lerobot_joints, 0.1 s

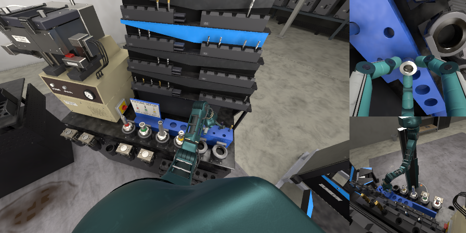R joints 55 33 79 -32 -87 -131, 329 -450 150, 0 0 -100, 33 94 0, 28, tips 0 -22 153, 20 12 153, -20 11 153. Torso joints 845. Base. Head -35 52. Camera 91 -43 835, 50 -35 -79, -57 -82 0
{"j1.pos": 54.6, "j2.pos": 32.9, "j3.pos": 79.5, "j4.pos": -31.7, "j5.pos": -87.0, "j6.pos": -131.0, "grip.pos": 19, "thumb_x.pos": 0.0, "thumb_y.pos": -21.6, "thumb_z.pos": 152.7, "index_x.pos": 20.0, "index_y.pos": 11.5, "index_z.pos": 152.9, "middle_x.pos": -19.8, "middle_y.pos": 11.4, "middle_z.pos": 153.0, "t1.pos": 845.0, "forward.pos": 0.0, "left.pos": 0.0, "turn_left.pos": 0.0, "pan.pos": -35.1, "tilt.pos": 52.1}

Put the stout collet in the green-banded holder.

{"j1.pos": 54.6, "j2.pos": 32.8, "j3.pos": 79.6, "j4.pos": -31.7, "j5.pos": -87.1, "j6.pos": -131.0, "grip.pos": 8, "thumb_x.pos": 0.0, "thumb_y.pos": -14.5, "thumb_z.pos": 149.7, "index_x.pos": 11.0, "index_y.pos": 6.5, "index_z.pos": 148.2, "middle_x.pos": -8.9, "middle_y.pos": 5.5, "middle_z.pos": 148.2, "t1.pos": 845.0, "forward.pos": 0.0, "left.pos": 0.0, "turn_left.pos": 0.0, "pan.pos": -34.9, "tilt.pos": 52.1}
